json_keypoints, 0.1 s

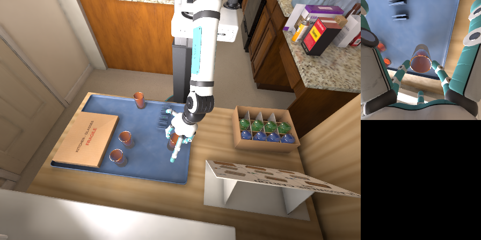R 644 -4 918, -1 -29 -96, 83 53 -17, 158, tips 0 -118 127, 111 -36 129, 20 29 153, -69 95 129, -33 -10 154. Base. Camera 986 47 1552, -56 -6 -83, -14 99 2
{"arm": {"points": [644.6, 30.9, 1033.0, 569.8, -51.3, 933.2, 717.7, 43.2, 903.2], "thumb": [0.0, -118.4, 126.9], "index": [111.5, -36.0, 129.5], "middle": [19.5, 28.7, 153.5], "ring": [-69.0, 94.7, 129.3], "little": [-32.5, -10.4, 154.1]}, "base": [0.0, 0.0, 0.000]}

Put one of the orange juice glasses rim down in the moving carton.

{"arm": {"points": [644.3, 30.5, 1032.0, 569.3, -51.7, 932.3, 717.3, 42.7, 902.1], "thumb": [0.0, -118.5, 126.8], "index": [111.4, -36.0, 129.5], "middle": [15.6, 25.0, 152.3], "ring": [-69.4, 95.1, 128.8], "little": [-28.0, -7.7, 153.1]}}
